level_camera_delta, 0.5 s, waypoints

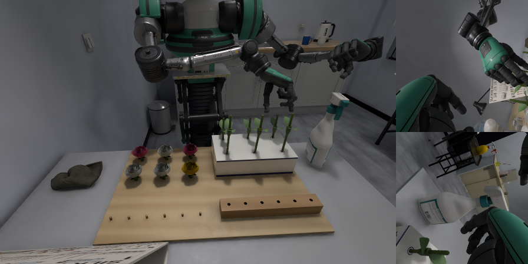R 274 285 582, 1 87 -49, 100 -4 -4, 50, tips 15 7 126, 16 89 127, 4 54 107, -10 40 66, -22 39 59. L 432 163 578, -45 45 -77, 83 53 -17, 10, tips 15 -29 124, 15 -65 125, 6 -43 74, -10 -40 66, -22 -39 59. Base. Camera 1272, -1 54 84, 100 3 0

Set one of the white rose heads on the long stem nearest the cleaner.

R500500500500500500546t500482497i507517496m502552518r500500500l500500500 L500500500500500500499t500500500i500500500m500500500r500500500l501500499 B500500500
